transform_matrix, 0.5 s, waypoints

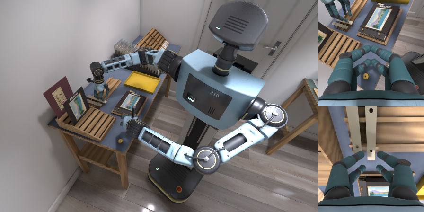R 253 -603 868, 0 0 -100, -92 -39 0, 26, tips 19 -22 131, 19 21 131, -19 21 131, -19 -21 131. L 292 -294 939, -36 -66 -66, -75 63 -23, 0, tips 19 6 130, 19 -7 130, -19 -6 130, -19 7 131. Base. Camera 638 140 1667, -56 -39 -73, -66 74 11
right matrix: 0.394 -0.919 0.000 0.253 -0.919 -0.394 0.000 -0.603 0.000 0.000 -1.000 0.868; gripper: 0.026; thumb: 0.019 -0.022 0.131; index: 0.019 0.021 0.131; middle: -0.019 0.021 0.131; ring: -0.019 -0.021 0.131
left matrix: -0.561 -0.747 -0.357 0.292 -0.409 0.625 -0.665 -0.294 0.720 -0.227 -0.656 0.939; gripper: 0.000; thumb: 0.019 0.006 0.130; index: 0.019 -0.007 0.130; middle: -0.019 -0.006 0.130; ring: -0.019 0.007 0.131
base: 0.000 0.000 0.000

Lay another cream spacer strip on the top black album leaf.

right matrix: 0.395 -0.919 -0.002 0.259 -0.919 -0.395 0.000 -0.619 -0.001 0.001 -1.000 0.861; gripper: 0.018; thumb: 0.019 -0.019 0.131; index: 0.019 0.019 0.131; middle: -0.019 0.017 0.130; ring: -0.019 -0.018 0.130
left matrix: -0.561 -0.747 -0.357 0.292 -0.409 0.625 -0.664 -0.294 0.720 -0.226 -0.656 0.939; thumb: 0.019 0.004 0.130; index: 0.019 -0.004 0.129; middle: -0.019 -0.002 0.129; ring: -0.019 0.003 0.129
